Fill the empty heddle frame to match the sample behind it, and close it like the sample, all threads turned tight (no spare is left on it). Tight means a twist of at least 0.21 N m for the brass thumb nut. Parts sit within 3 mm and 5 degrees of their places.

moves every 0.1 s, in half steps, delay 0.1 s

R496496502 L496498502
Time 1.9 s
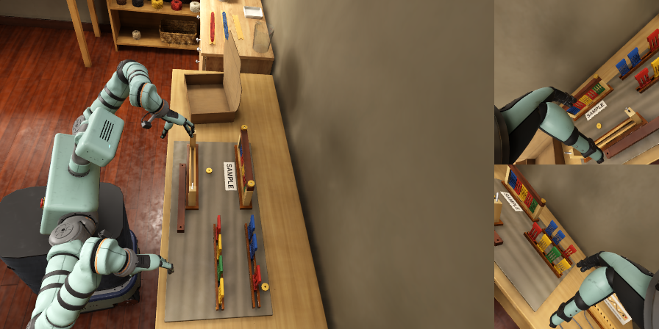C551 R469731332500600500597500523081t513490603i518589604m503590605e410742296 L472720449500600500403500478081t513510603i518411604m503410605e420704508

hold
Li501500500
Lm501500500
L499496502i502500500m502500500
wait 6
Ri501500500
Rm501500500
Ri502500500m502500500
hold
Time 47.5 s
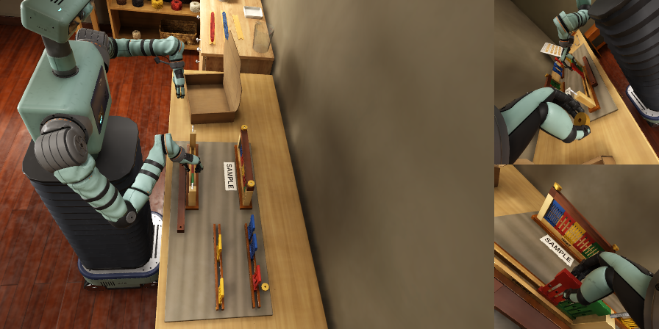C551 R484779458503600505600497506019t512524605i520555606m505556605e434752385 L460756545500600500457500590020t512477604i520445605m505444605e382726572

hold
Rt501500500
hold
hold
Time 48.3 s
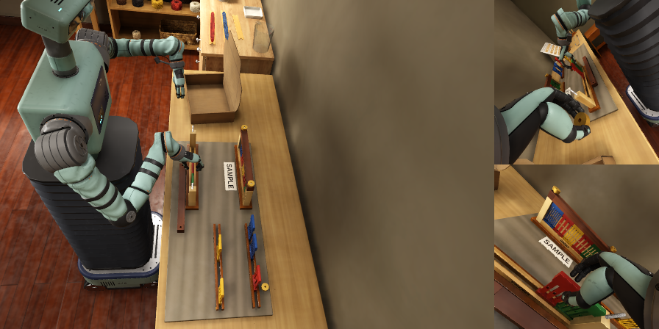C551 R484775458502600505600497506027t513520604i520559605m505560605e434752386 L460756545500600500457500590020t512477604i520445605m505444605e382726572

R505416481e500502526
R517438455e511496493
R527468430e515490451
R534496410499500502500e510484425 Lt503484496m499507498
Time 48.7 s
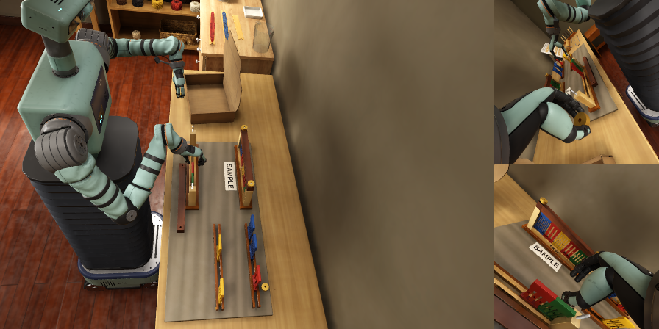C551 R487760451502600505600497506027t513520604i520559605m505560605e435752388 L460756545500600500457500590020t512477604i520445605m505444605e382726572

R539514401497498500500e504478410
R540520399497498500500e499474406
R539520401e496470411
R538518403497500500500e491466417 Lt500485495
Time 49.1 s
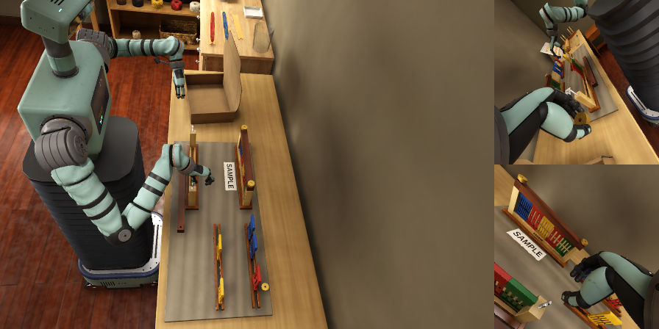C551 R497763429501600504600498507027t513520604i520559605m505560605e437747369 L460756545500600500457500590020t514477605i520445605m504444605e382726572

R536518401497498500500
R537520400
R539520401499500502500
R539520401497500500500
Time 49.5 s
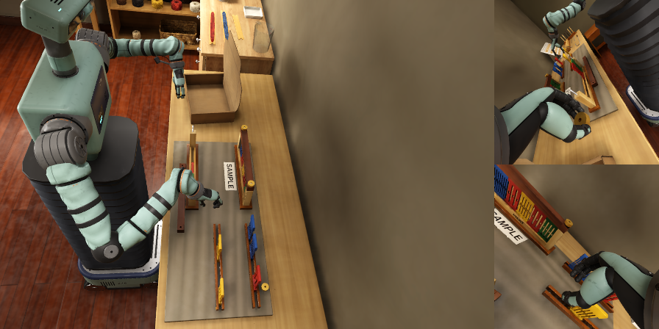C551 R506768408501600502600499508027t513520604i520559605m505560605e434739351 L460756545500600500457500590020t514477604i520445605m504444605e382726572

R538520403497498500500
R534518410
R530518419
R521526440
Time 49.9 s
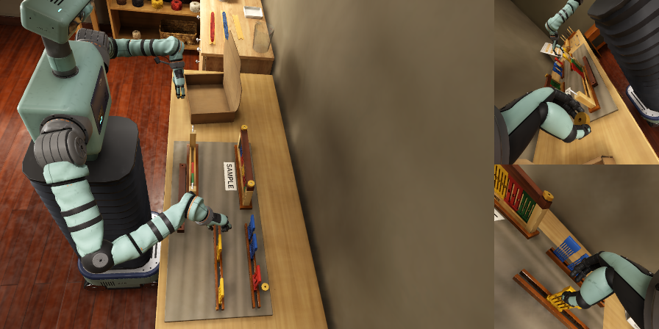C551 R515773387500600501600500509027t513520604i520559605m505560605e432731341 L460756545500600500457500590020t514477604i520445605m504444605e382726572

R514536463
R506536482
R499528494
R498514499 Lt499485496
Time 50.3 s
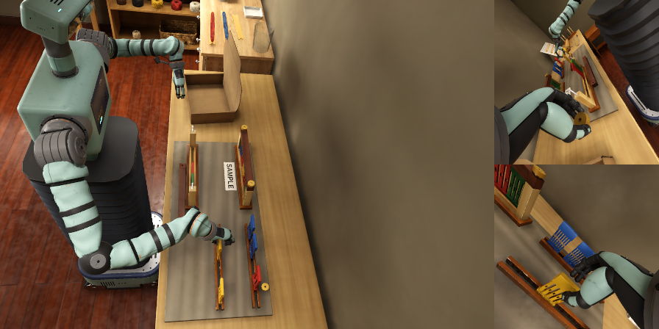C551 R518781380500600501600500509027t513520604i520559605m505560605e431731340 L460756545500600500457500590020t514477604i520445605m504444605e382726572

R497504500
hold
hold
hold
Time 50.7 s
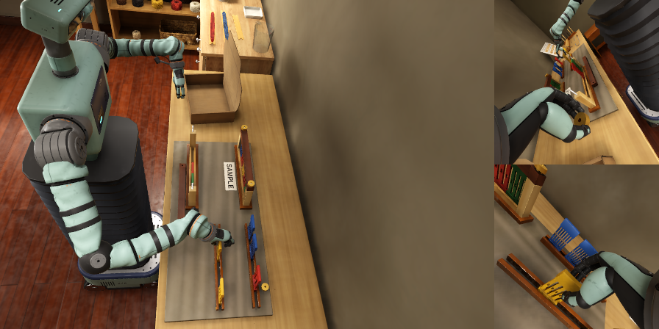C551 R518783380500600501600500509027t513520604i520559605m505560605e431732340 L460756545500600500457500590020t512477604i520445605m504444605e382726572

hold
hold
R499496502
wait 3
Rt500505500i500496500m500495500
hold
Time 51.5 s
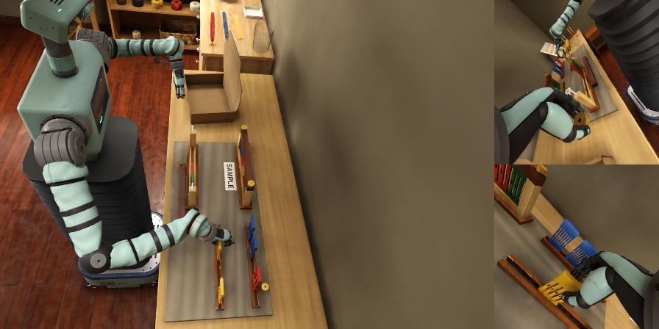C551 R518782380500600501600500509027t513520604i520559605m505559605e431732340 L460756545500600500457500590020t512477604i520445605m504444605e382726572

Ri500496500m500495500
Rt500504500i500496500m500495500
Ri500496500m500495500
Rt500504500i500496500m500495500
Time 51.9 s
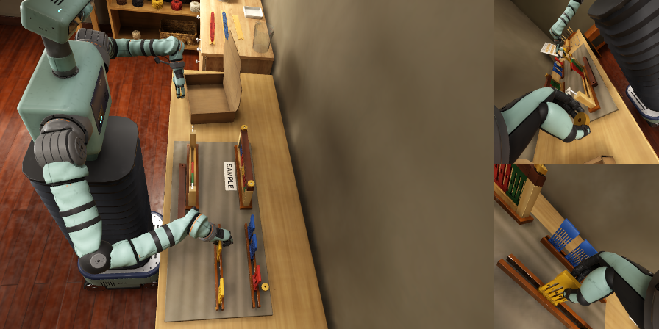C551 R518782380500600501600500509016t513525604i520554605m505553605e431732340 L460756545500600500457500590020t512477604i520445605m504444605e382726572

Rt500504500i500496500m500495500
Rt500504500i500496500m500495500
Rt500501500i500495500m500499500
Rt500499500i500495500
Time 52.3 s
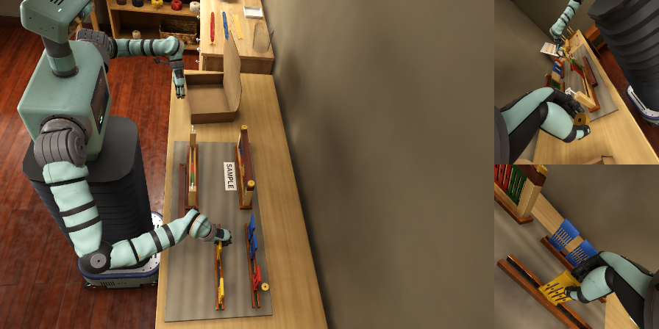C551 R518782380500600501600500509008t513528605i520549605m506548606e431732340 L460756545500600500457500590020t512477604i520445605m504444605e382726572

Ri500495500
R500498500t500508498i500498499m500495498
Rt501515495i499497498m499493497
Rt502520493i498495497m499492496
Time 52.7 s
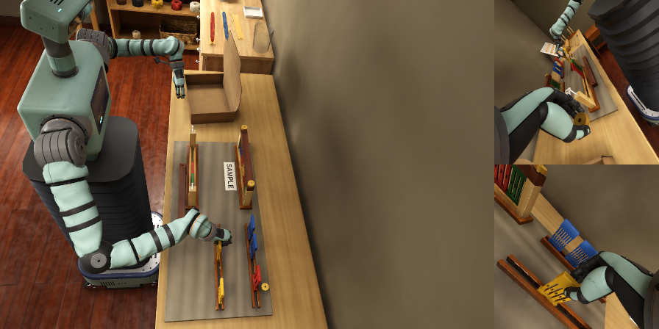C551 R518782380500600501600500509007t513528605i520547606m506547605e431732340 L460756545500600500457500590020t512477604i520445605m504444605e382726572

R498484499t502518494i498493497
R498458499t502516494m500492496
R497442508500498500500
R491442521
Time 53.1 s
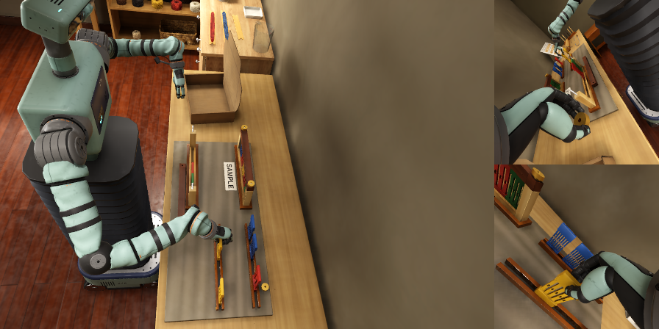C551 R518777380500600500600500509005t513530604i520547605m506547605e431730339 L460756545500600500457500590020t512477604i520445605m504444605e382726572

R487456543
R482478569
R477492588
R474496599
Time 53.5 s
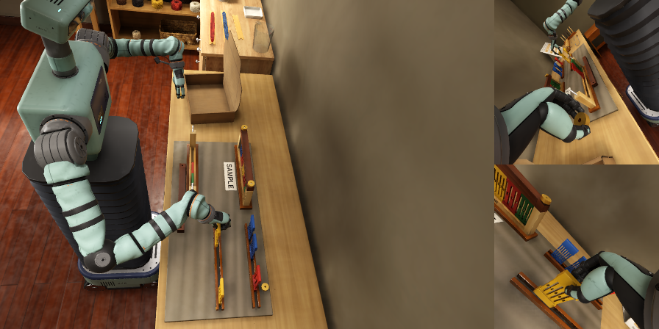C551 R515770392500600500600500510005t513530604i520547605m506547605e434730341 L460756545500600500457500590020t512477604i520445605m504444605e382726572

R475496604
R474498606
R472496605 Li499508498m501508497
R473496603e524530574
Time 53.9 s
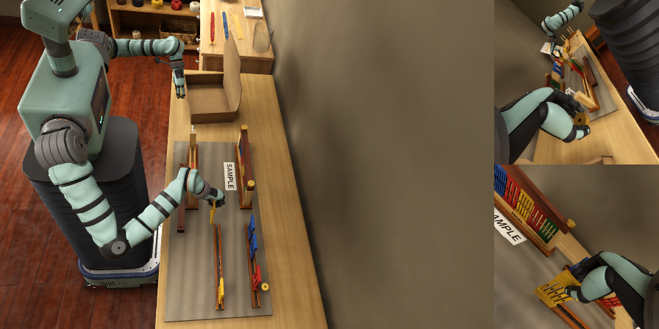C551 R509770416500600500600500510005t513530604i520547605m506547605e438739354 L460756545500600500457500590020t512477604i520445605m504444605e382726572

R473496603e523526578
R472498602e516524583
R473498603e514518587
R473496603e510514589
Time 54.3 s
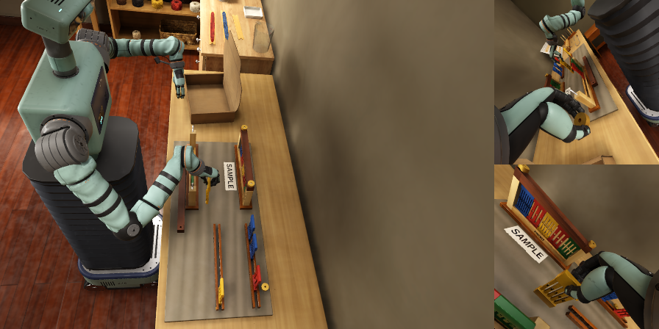C551 R502770439500600500600500510005t513530604i520547605m506547605e442745372 L460756545500600500457500590020t512477604i520446605m506444605e382726572

R472496602e519502580
R472498602e527490576
R475496594e518490575 Lt502485495
R478496581e508492572
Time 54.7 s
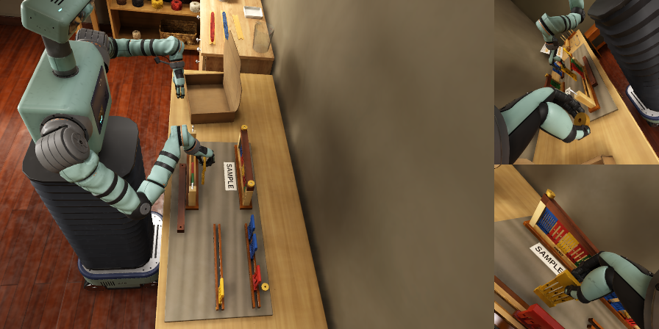C551 R496770463500600500600500510005t513530604i520547605m506547605e446746391 L460756545500600500457500590020t512477604i520446605m506444605e382726572

R482498562e501494557
R487496543e502494540
R492496524
hold
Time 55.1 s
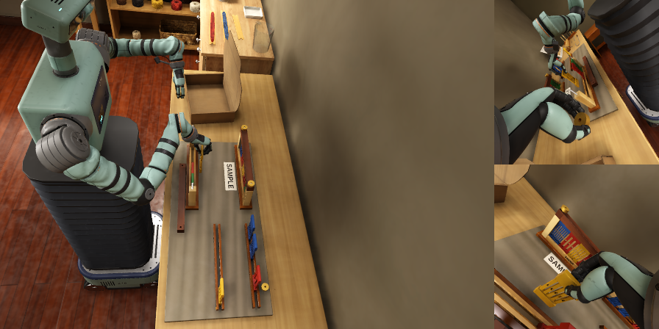C551 R493770476500600500600500510005t513530604i520547605m506547605e447745403 L460756545500600500457500590020t513477604i520446605m506444605e382726572

R498496499
hold
hold
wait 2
R497498498
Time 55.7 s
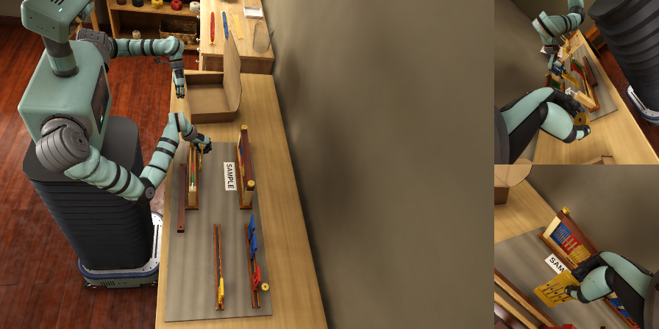C551 R493770476500600500599500510005t513530604i520547605m506547605e447744404 L460756545500600500457500590020t513477604i520446605m506444605e382726572

hold
R498498496
hold
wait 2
R478496496498500499500
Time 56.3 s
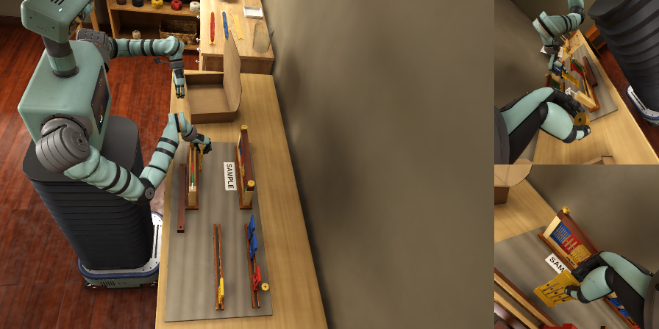C551 R493770476500600500599500510005t513530604i520547605m506547605e446744404 L460756545500600500457500590020t513477604i520446605m506444605e382726572

R459496494498498496500t500515494m498491495
R456498494
R461500495500498497500
R475506496
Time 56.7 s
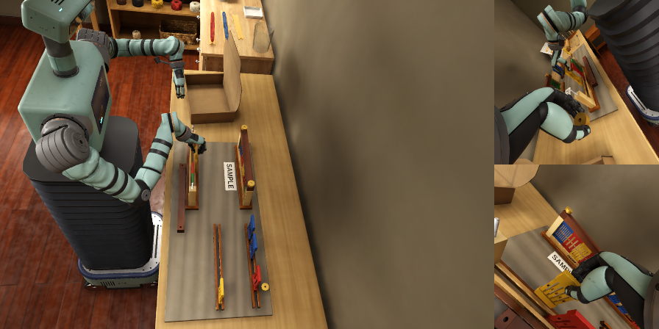C551 R487770475502600500599498511005t513529604i520547605m505547605e442747403 L460756545500600500457500590020t513477604i520446605m506444605e382726572

R490514497
R498520496t501516495m500492497e505498491
R501520493e507498488
R499518489e504500485
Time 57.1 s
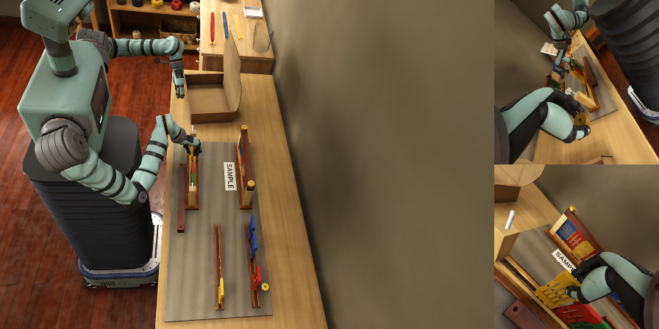C551 R483773475503600499599497512005t513529604i520547605m504547605e440748401 L460756545500600500457500590020t513477604i520446605m506444605e382726572

R498516483
R498514486 L497496498
R499512492 Lt503485496
R499508494
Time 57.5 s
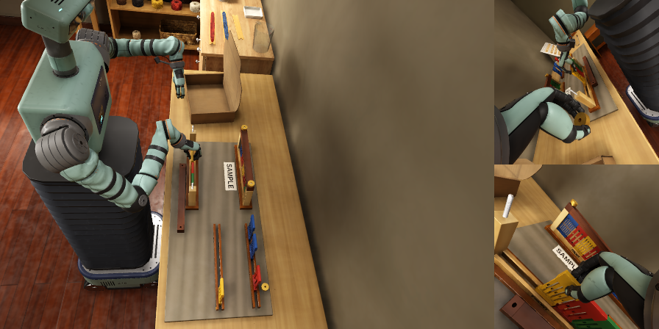C551 R483777473503600499599497512005t513529605i520547605m505547606e441749398 L460756545500600500457500590020t513477604i520446605m506444605e382726572

hold
hold
hold
Rt501512496i499495498m500493497 Lt500485496
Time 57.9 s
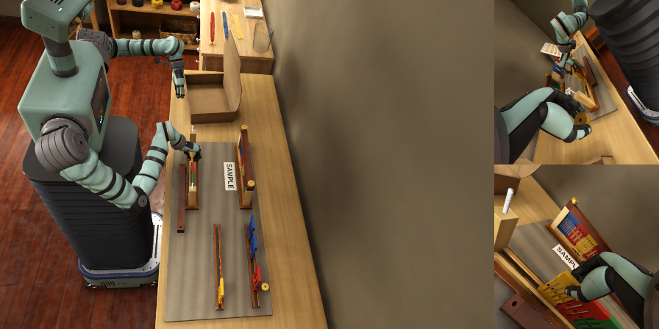C551 R483779472503600499599497512005t513529605i520547605m505547606e441749397 L460756545500600500457500590020t515477604i520445605m506445605e382726572

Rt500504499i500498499m500498499
Rt500499500i500501500m500501500
Rt500499500i500501500m500501500
Rt500498500i500502500m500502500
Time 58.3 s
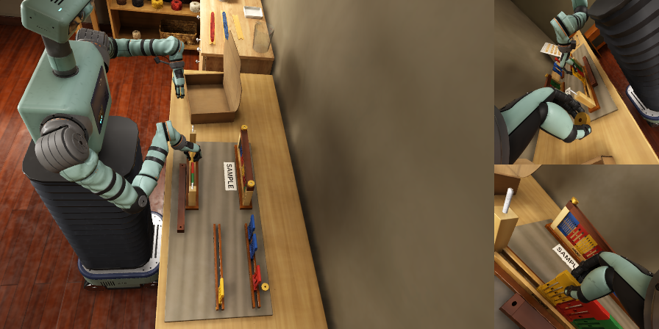C551 R483779472503600499599497512008t513528605i520548605m505548606e441749397 L460756545500600500457500590020t514477604i520445605m506445605e382726572

Rt500498500i500502500m500502500
Rt500495500i500506500m500507500
R498498499t500492500i500509500m500510500
Rt500494500
Ri500505500
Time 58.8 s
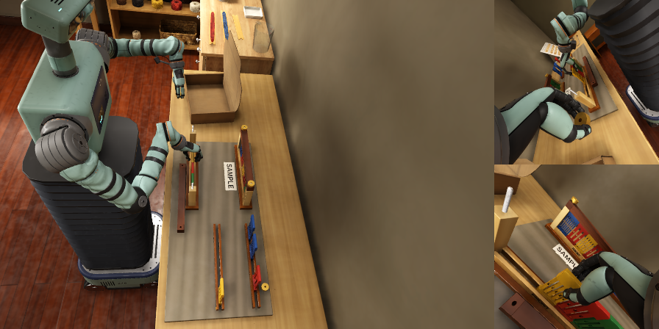C551 R483779472503600499599497512019t513523605i520554605m505555606e441749397 L460756545500600500457500590020t514477604i520445605m506445605e382726572

hold
Lt499485496
hold
hold
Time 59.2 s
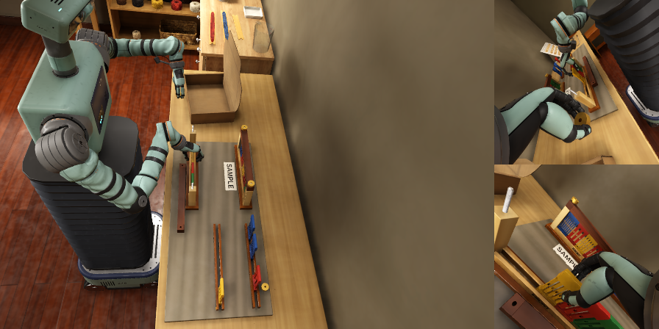C551 R483779472503600499599497512027t513520605i520559605m505559606e441749397 L460756545500600500457500590020t514477604i520445605m506445605e382726572

R500492497
R498472496
R501450493
R512444474e504498495
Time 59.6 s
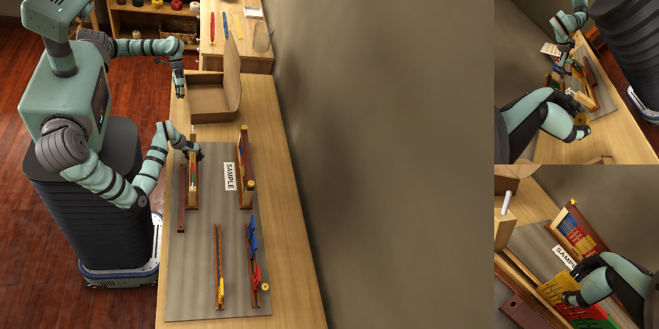C551 R483777472503600499599497512027t513520605i520559605m505559606e441749398 L460756545500600500457500590020t513478604i520446605m506445605e382726572

R524452453e510496475
R535474431e512494451
R544494417e514492433
R548502408500502500500e516486424
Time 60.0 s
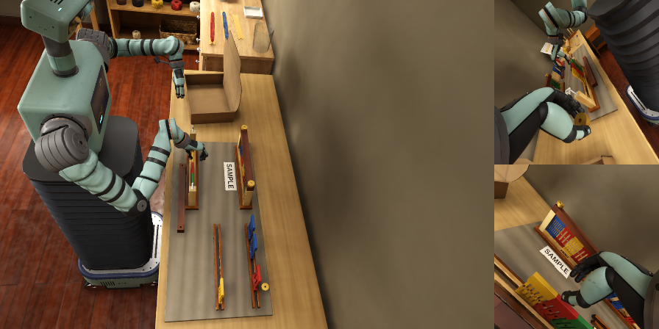C551 R489768463503600500599497512027t513520605i520559605m505559606e442748392 L460756545500600500457500590020t513478604i520446605m506445605e382726572

R549504407e513480421
R549504407e510476422
R548502408e509472423
R549502407e505468428
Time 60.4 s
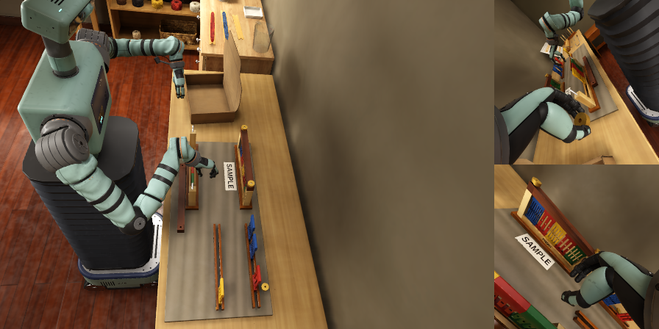C551 R501769443502600500599498511027t513520605i520559605m505559606e445744374 L460756545500600500457500590020t513478604i520446605m506445605e382726572

R549502407e501466433
R549504407500500503500
R548504406
R549502407500502500500
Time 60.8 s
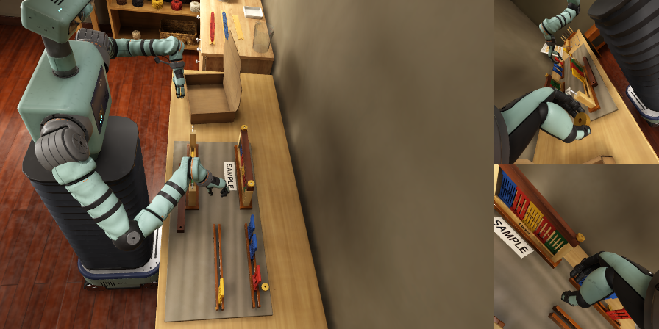C551 R511770425502600500599498511027t513520605i520559605m505559606e447736359 L460756545500600500457500590020t513478604i520446605m506445605e382726572

R549504407
R549504407
R549502407500500500500 Lt501484496
R548502408
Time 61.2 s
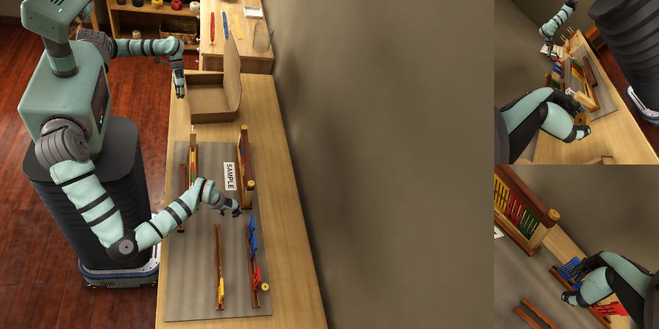C551 R525772402501600500599499510027t513520605i520559605m505559606e446729349 L460756545500600500457500590020t513478604i520446605m506445605e382726572

R548502408
R548502408
R548502408
R548502408500502500500
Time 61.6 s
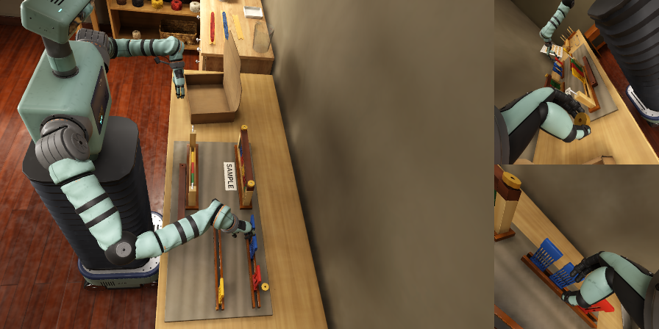C551 R537773381501600500599499511027t513520605i520559605m505559606e448723344 L460756545500600500457500590020t513478605i520446605m506445605e382726572

R547504410
R545504419500500500500
R540506429
R529518446
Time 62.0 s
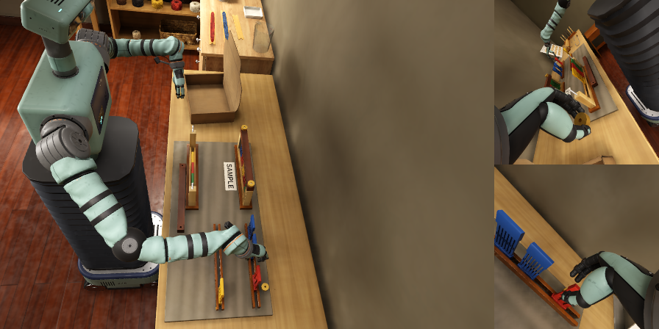C551 R548774362500600500600500510027t513520605i520559605m505559606e454718346 L460756545500600500457500590020t513478605i520446605m506445605e382726572

R517530465
R507532485
R500526497
R499516502
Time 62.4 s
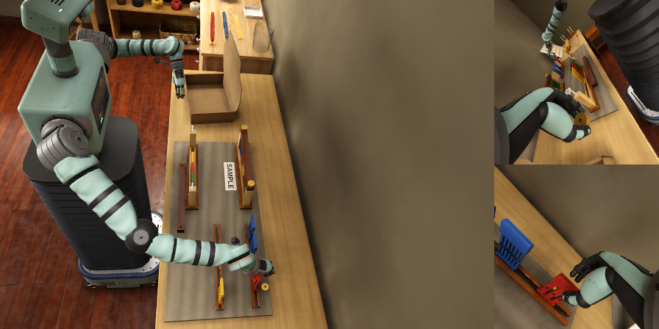C551 R553780353500600500600500510027t513520605i520559605m505559606e460718352 L460756545500600500457500590020t513478605i520446605m506445605e382726572

hold
hold
R497498500
hold
hold
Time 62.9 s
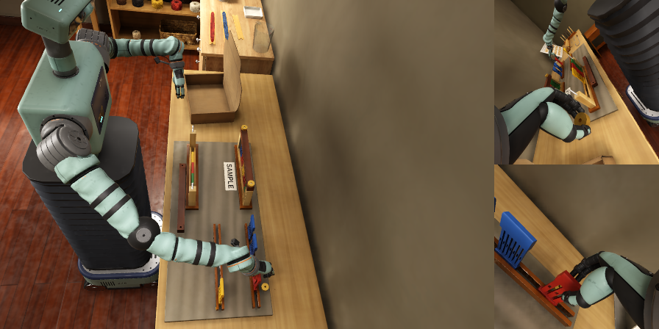C551 R554783353500600500600500510027t513520605i520559605m505559606e461718354 L460756545500600500457500590020t513478605i520446605m506445605e382726572

hold
Lt502484495
R496496502
hold
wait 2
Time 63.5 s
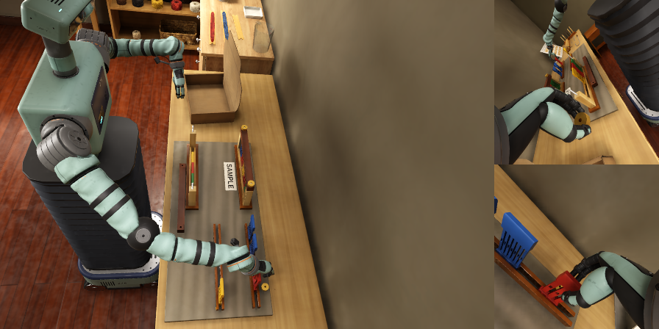C551 R553783354500600500600500510027t513520605i520559605m505559606e460718354 L460756545500600500457500590020t514477605i520446605m506445605e382726572

Rt500507499i500495500m500494499
hold
Rt500506500i500495500m500494500
Rt500503500i500495500m500495500
Rt500503500i500495500m500495500
